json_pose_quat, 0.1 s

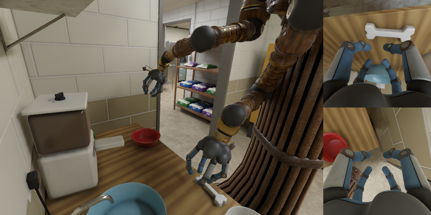R 698 -249 266, 43 7 -90, -30 -93 -21, 56, tips 0 -38 179, 38 0 179, 0 38 179, -38 0 179. L 348 312 81, 31 9 -94, -95 12 -30, 56, tips 0 38 179, 38 0 179, 0 -38 179, -38 0 179. Camera 442 827 557, 14 -93 -35, -99 -16 3
{"right": {"position": [0.698, -0.249, 0.266], "rotation": [0.074, -0.960, 0.170, -0.212], "gripper": 0.056, "thumb": [0.000, -0.038, 0.179], "index": [0.038, 0.000, 0.179], "middle": [0.000, 0.038, 0.179], "ring": [-0.038, 0.000, 0.179]}, "left": {"position": [0.348, 0.312, 0.081], "rotation": [0.150, -0.658, 0.734, -0.070], "gripper": 0.056, "thumb": [0.000, 0.038, 0.179], "index": [0.038, 0.000, 0.179], "middle": [0.000, -0.038, 0.179], "ring": [-0.038, 0.000, 0.179]}}

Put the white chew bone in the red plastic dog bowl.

{"right": {"position": [0.704, -0.231, 0.239], "rotation": [0.083, -0.960, 0.168, -0.209], "index": [0.037, 0.000, 0.178], "middle": [0.000, 0.038, 0.178], "ring": [-0.038, 0.000, 0.178]}, "left": {"position": [0.312, 0.313, 0.069], "rotation": [0.135, -0.654, 0.743, -0.033]}}
